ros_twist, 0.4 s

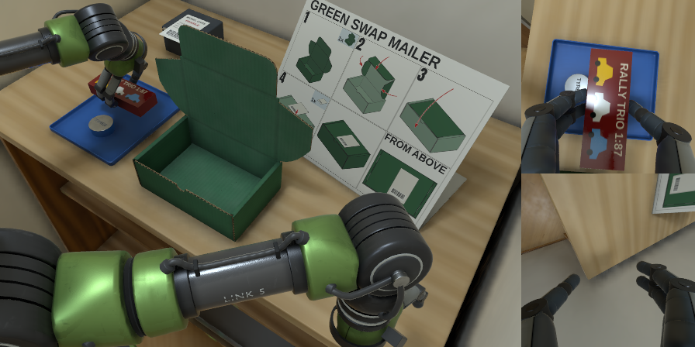R 462 -454 124, 51 -11 -85, 86 8 50, 79, tips 0 -49 146, 12 48 147, -12 48 147. L 485 270 86, -9 37 -93, 97 24 0, 49, tips 0 32 144, 12 -34 146, -12 -34 146. Base. Camera 164 -521 724, 45 48 -75, 73 -68 0

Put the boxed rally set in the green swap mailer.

right_twist: {linear: {x: -0.001, y: -0.001, z: 0.000}, angular: {x: 0.00, y: 0.00, z: 0.00}}
right_gripper: {position: 0.080}
right_thumb: {thumb_x: 0.000, thumb_y: 0.000, thumb_z: 0.000}
right_index: {index_x: 0.000, index_y: 0.000, index_z: 0.000}
right_middle: {middle_x: 0.000, middle_y: 0.000, middle_z: 0.000}
left_twist: {linear: {x: -0.103, y: -0.184, z: 0.070}, angular: {x: 0.00, y: 0.00, z: -0.01}}
left_gripper: {position: 0.034}
left_thumb: {thumb_x: 0.000, thumb_y: 0.000, thumb_z: 0.000}
left_index: {index_x: 0.000, index_y: 0.000, index_z: 0.000}
left_middle: {middle_x: 0.000, middle_y: 0.000, middle_z: 0.000}
cmd_vel: {linear: {x: 0.000, y: 0.000}, angular: {z: 0.000}}
